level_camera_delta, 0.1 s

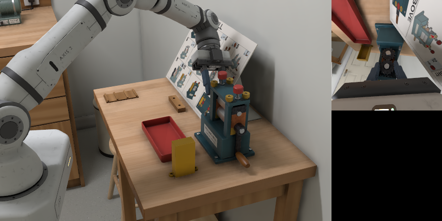R 134 548 1077, 11 68 -73, 93 19 31, 39. Base. Camera 1551, -1 49 87, 100 3 0

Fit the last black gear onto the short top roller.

R501500497500500500461 B500500500
